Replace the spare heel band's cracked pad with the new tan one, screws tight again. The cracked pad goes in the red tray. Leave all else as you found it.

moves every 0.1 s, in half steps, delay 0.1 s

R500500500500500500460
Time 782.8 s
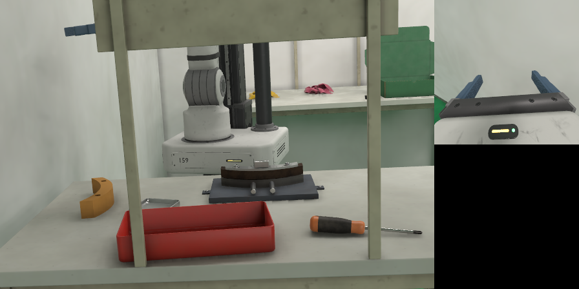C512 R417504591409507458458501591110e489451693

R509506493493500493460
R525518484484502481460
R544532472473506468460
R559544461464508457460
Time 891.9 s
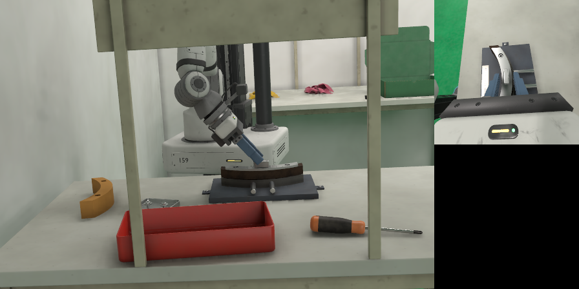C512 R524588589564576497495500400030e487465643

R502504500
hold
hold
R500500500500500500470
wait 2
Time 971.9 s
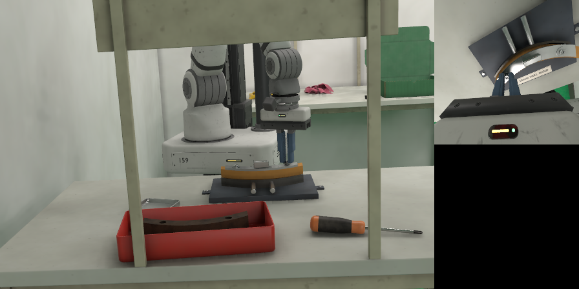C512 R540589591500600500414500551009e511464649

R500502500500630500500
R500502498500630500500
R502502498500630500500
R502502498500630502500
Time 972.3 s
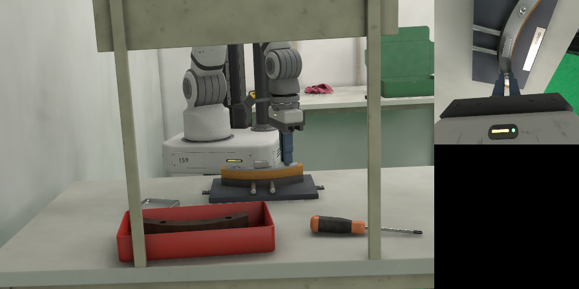C512 R540589591500600500486500599009e511464649

R502502498498630502500
R502502498498630502500
R502502496498630500500
R500502496498630500500
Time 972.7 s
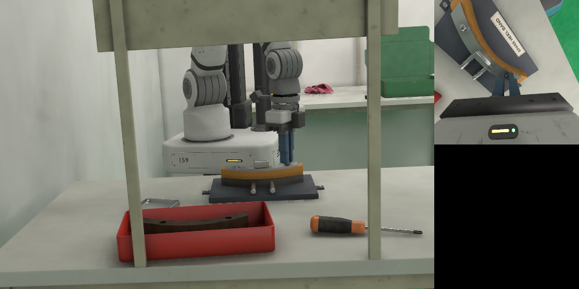C512 R540589592500600500568500573009e511464649

R500502496498630500500
R500502496498632500500
R500502496498632502500
R500502496498630502500
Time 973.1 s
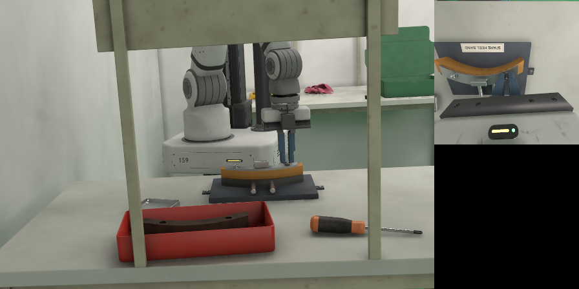C512 R540589592500600501600500492009e511464649

R498502496498630502500
R498502496498630502500
R498502496498630502500
R498502496498630502500
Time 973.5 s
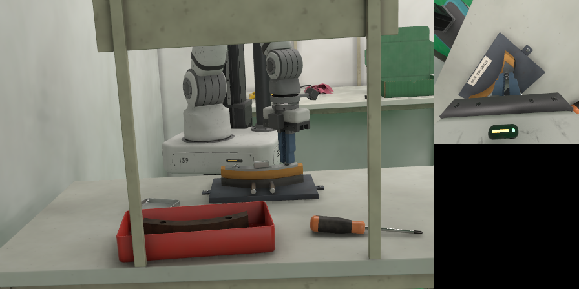C512 R540589592500600500556500417009e511464649

R498502496498630500500
R498502498498630500500
R498502498498622502500
R498502498500582502500
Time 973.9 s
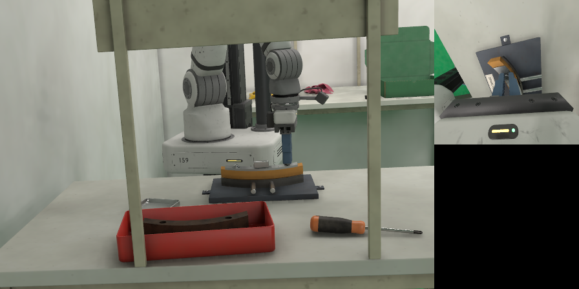C512 R540590591501600500471500404009e511464649

hold
hold
hold
R498502498500500500515
hold
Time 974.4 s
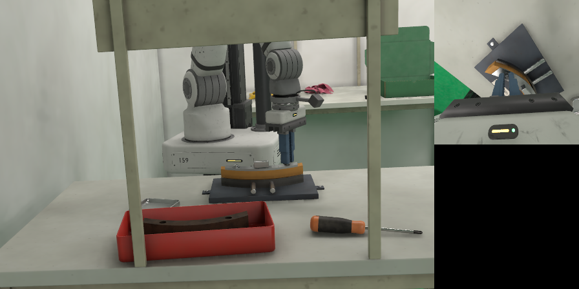C512 R540590591500600500439500421009e511464649

hold
hold
hold
hold
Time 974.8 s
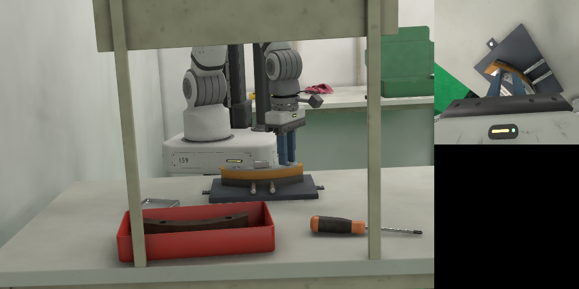C512 R540590591500600500439500421024e511464649

R500498500500474500500
R500498500500426500500
R500498502500388500500
R500500502500372500500
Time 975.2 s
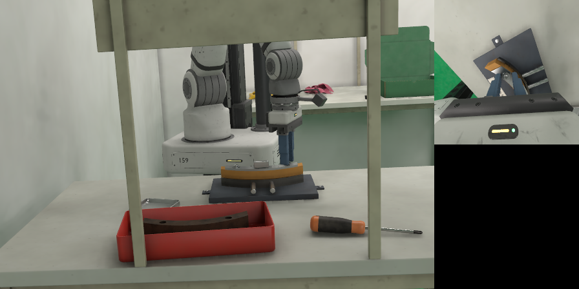C512 R540590591500600500467500406024e511464649

R500500500500370498500
R500500498502370498500
R500500500502372500500
R500500500500372500500
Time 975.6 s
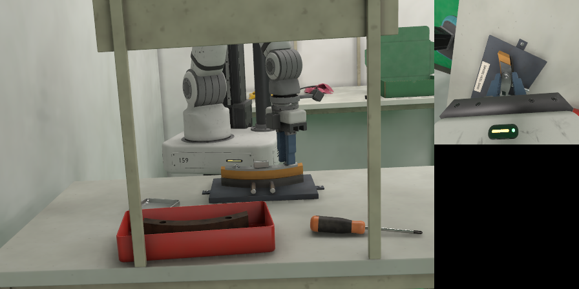C512 R540590591500600500553500415024e511464649

R500500502500370498500
R498498500500370498500
R500498500502370500500
R500500500500370500500
